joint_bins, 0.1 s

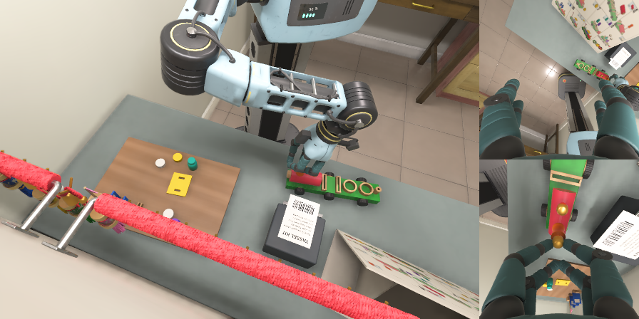R joints 92 32 -103 106 87 -93 88, 414 -136 894, -6 -26 -96, 97 -23 0, 11, tips 19 -15 130, 19 12 131, -19 5 130, -19 -6 130. L joints 140 12 -138 41 -35 108 -73, 539 206 1262, 0 0 -100, 0 -100 0, 112, tips 19 66 131, 19 -66 131, -19 -66 131, -19 66 131. Torso joints 684. Base. Camera 694 -369 1463, -49 14 -86, 23 97 3

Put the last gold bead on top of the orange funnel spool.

127 128 128 128 127 128 128 0 128 128 128 128 128 128 128 128 128 128 128 128 128 128 128 127 128 128 128 255 128 128 128 128 128 128 128 128 128 128 128 128 128 128 128 128
